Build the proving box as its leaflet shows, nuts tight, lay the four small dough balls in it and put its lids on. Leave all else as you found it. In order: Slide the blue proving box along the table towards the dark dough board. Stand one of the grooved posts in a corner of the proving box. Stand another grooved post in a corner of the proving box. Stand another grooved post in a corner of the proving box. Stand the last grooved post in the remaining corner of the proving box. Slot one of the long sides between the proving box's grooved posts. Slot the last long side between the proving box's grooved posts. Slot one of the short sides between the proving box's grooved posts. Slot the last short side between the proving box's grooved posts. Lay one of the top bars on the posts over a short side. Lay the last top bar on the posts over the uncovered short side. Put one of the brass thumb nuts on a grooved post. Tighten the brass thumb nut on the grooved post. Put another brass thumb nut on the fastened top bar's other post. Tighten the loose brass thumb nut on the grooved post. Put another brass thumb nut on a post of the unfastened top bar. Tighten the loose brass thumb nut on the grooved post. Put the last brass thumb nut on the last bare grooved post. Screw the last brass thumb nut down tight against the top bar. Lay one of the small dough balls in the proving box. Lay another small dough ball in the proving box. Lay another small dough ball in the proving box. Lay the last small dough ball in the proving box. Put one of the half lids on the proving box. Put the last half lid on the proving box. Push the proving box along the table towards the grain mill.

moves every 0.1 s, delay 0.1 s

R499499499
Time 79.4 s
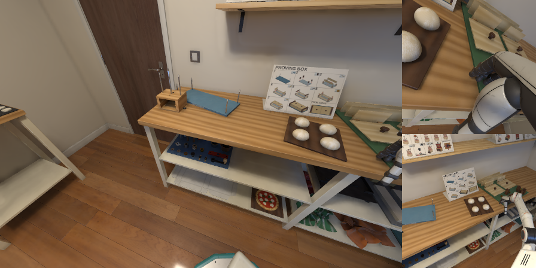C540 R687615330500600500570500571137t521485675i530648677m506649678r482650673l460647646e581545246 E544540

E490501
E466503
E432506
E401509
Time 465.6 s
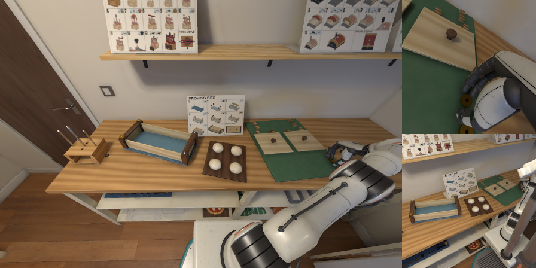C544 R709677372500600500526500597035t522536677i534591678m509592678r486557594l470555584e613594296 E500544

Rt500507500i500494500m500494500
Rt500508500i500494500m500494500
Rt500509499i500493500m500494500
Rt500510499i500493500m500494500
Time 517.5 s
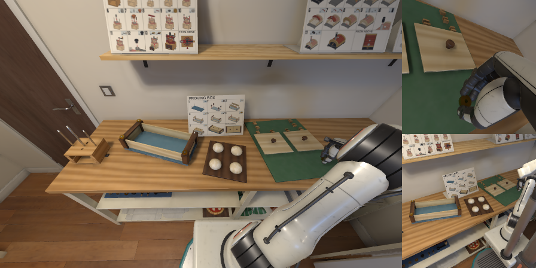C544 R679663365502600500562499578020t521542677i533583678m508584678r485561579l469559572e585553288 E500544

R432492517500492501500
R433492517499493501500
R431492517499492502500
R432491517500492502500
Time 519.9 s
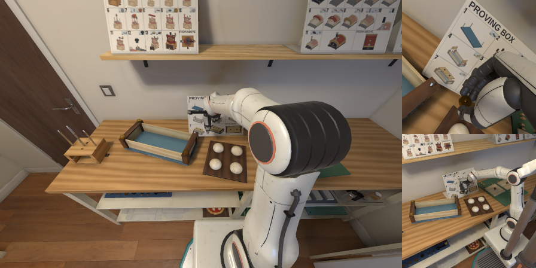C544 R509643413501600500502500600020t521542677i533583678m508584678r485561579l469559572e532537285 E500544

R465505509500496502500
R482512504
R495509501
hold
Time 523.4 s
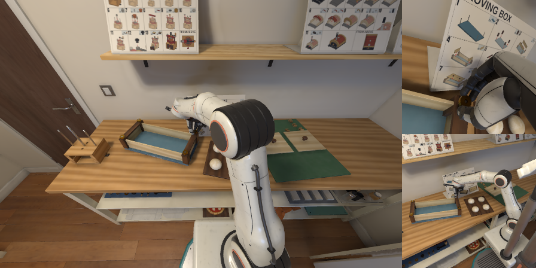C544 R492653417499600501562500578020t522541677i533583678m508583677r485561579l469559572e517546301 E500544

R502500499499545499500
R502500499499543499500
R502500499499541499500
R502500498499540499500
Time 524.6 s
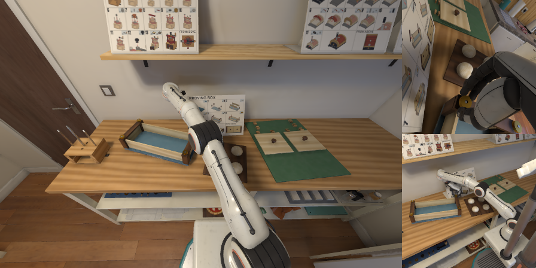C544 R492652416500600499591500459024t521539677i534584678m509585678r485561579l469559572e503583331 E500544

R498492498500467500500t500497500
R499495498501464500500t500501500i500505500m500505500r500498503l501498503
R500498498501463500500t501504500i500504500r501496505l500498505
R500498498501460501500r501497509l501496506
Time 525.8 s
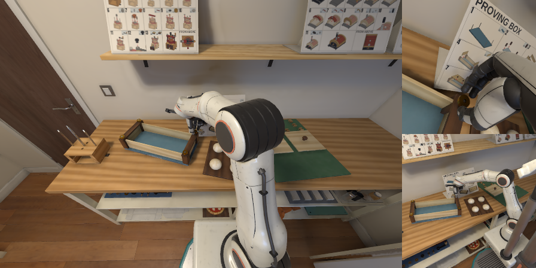C544 R491651416502600499531501595030t521541676i534592678m509592678r486557593l470555584e522543296 E500544

R502503499501478502500t500503500i500496500m500495500
R502501500501488501500
R502500500501495501500t500503500i500496500m500495500
Rt500503500i500501500m500495500
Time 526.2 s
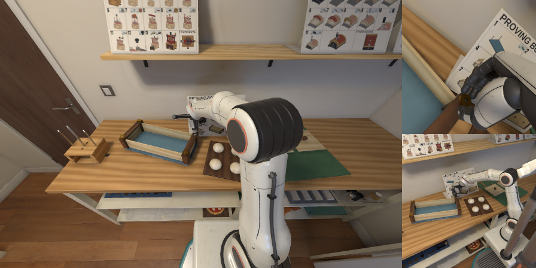C544 R491652416501600500498500600025t522543676i534589678m509588678r486557594l470555584e526541295 E500544

R501499499500500501500t500499500i500501500m500499500
Rt500505499i499497499m500497498r500500498l500501499
Rt501511497i499494499m500495497r500500496l501500496
Rt500506498i500497499m500497498r500500496l501501496
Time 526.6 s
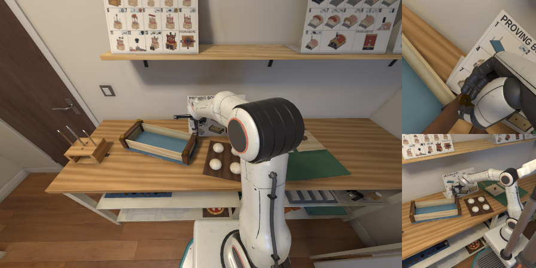C544 R491652416500600500496500600023t522543676i534589678m509586678r486557593l470555584e526541295 E500544

Rt500507498i500497499r500500496l501501496
Rt501508498i499496499m500496498r500500496l501501496
Rt501509498m500495498r500501496
Rt501510498r500501496l500501497
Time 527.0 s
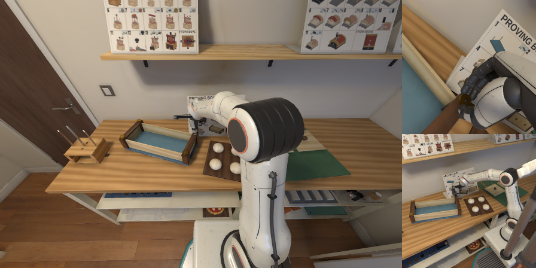C544 R491652416500600500497500600021t522545676i534588677m509586677r486557588l470557579e526541295 E500544

R500498499i500495499r500501496l500501497
Rr499501496l500501497
Rr499501497l500501497
Rt501512497i499495498m500494498r499501497
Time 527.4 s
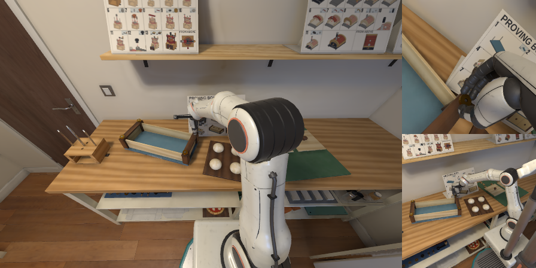C544 R491652416500600500497500600020t522545676i534587678m509586677r486558582l470558575e526541295 E500544

R500499499500501500500t501514496i498494498m500493497r500502498l500501498
R500499498500510500500t502515496i498493498m500492497l500501499
R500499498500519500500r500502499
R500499499500526500500
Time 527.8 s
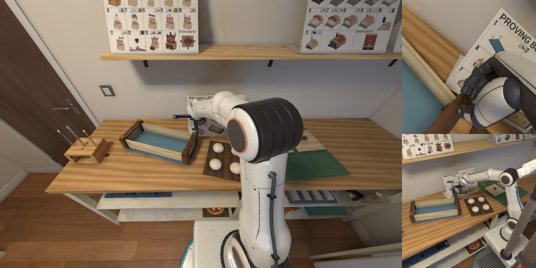C544 R491652416500600500499500600020t521545676i533587677m509586677r486560580l469559572e525542295 E500544

R500499499500534499500
R500498499500540499500
R500498500501543499500
R500499500500544499500
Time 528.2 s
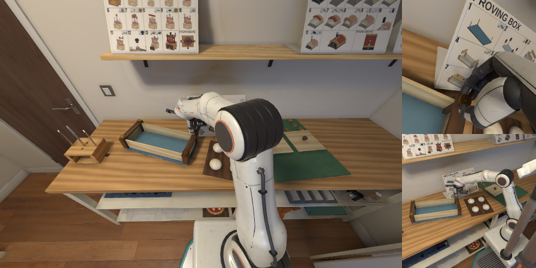C544 R491652416499600499549501587020t521546676i533587678m509586678r486561579l469560572e519545299 E500544

R500498500500544499500
R500498500499545499500
R500498500499543499500
R501498500499542499500
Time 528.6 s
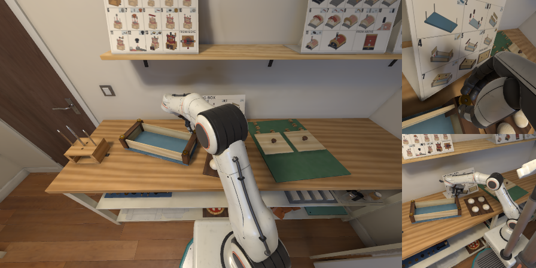C544 R491652416499600500592501539020t521545676i533587678m509586678r486561579l469560572e510555311 E500544

R501498499499538499500
R501499499500534500500
R501498499500531500500
R501498499499524500500t501507498i500497499m500496499
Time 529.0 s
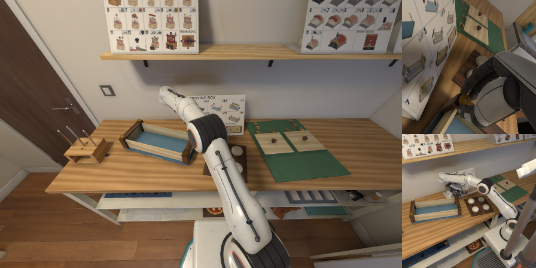C544 R491652416500600501598500483020t521546676i533587678m509586678r486561579l469560572e504572324 E500544

R501499500499515501500t499500500i500500499m500501500
R501498499500507501500t500499500i500501500
R501496499500502500500t500498500i499501500m500501499
R501495498499492500500t501497500i499502500m500501499
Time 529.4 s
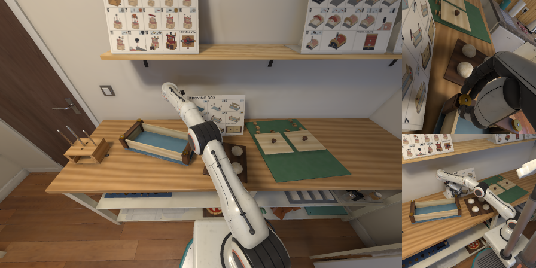C544 R491652416500600500591500458023t520545676i534588678m509588678r486561579l469560572e503583331 E500544

R501495498499481500500i500502500m500502500
R501494498500473500500m500502500
R501496499501468500500m500503500r500499502l500499502
R501497499501464500500i500501500r500495505l501496504
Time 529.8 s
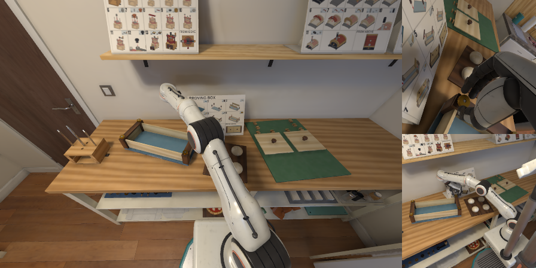C544 R491651416500600499598499481027t521542676i533591678m509590678r486561579l469560572e504574326 E500544

R500498498501462501500t500499500r500497508l500498506
R501498497501460501500r500499505l502497506
R502498497501458500500r500500504l501499507
R501498498501456500500r500500503l501499506
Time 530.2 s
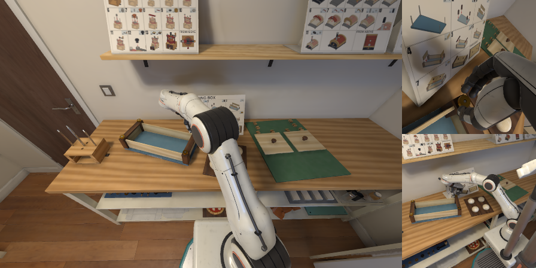C544 R491651416500600499593500537029t521541676i534592678m509592678r486557587l469556578e509556312 E500544

R501498498501455501500r500500503
R502498498501458501500r500500503
R502498497501461501500r500500503
R502499498500463501500r500500503
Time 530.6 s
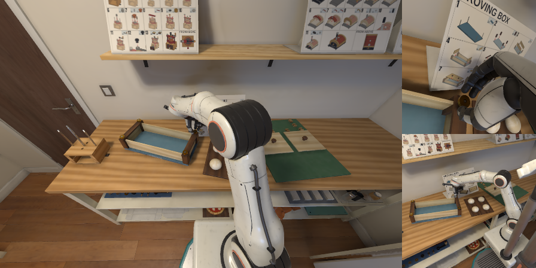C544 R491651416501600499551501586030t521541676i534592678m509592678r486557591l470555584e519545299 E500544

R503502498500467501500
R503504499501474502500t500501500i500498500m500497500
R502503500501483502500t500504500i500496500m500495500
R502501501501492501500i500496500
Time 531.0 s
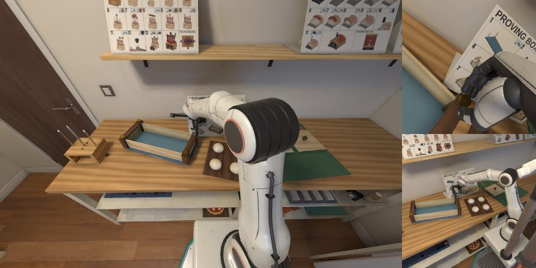C544 R491652416501600499504501600029t521541676i534591678m509592678r486557593l470555584e525542295 E500544

Ri500495500m500495500
Rt500499500i500495500m500499500
R502500499500500501500i500495500
Rt500504499i500499499m500498499
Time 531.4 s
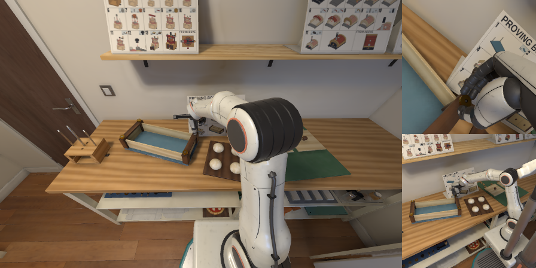C544 R491652416501600500497500600023t521542677i534586678m509587678r486557593l470555584e526542295 E500544

Rt501511497i499497498m500494498r500500497l501501498
Rt501517496i499494498m499492497r500500496l501501496
R501499498500502500500t501514497m499493498r500500496
R501499498500510500500t500511498i499495499m499494498r500500496l501501496
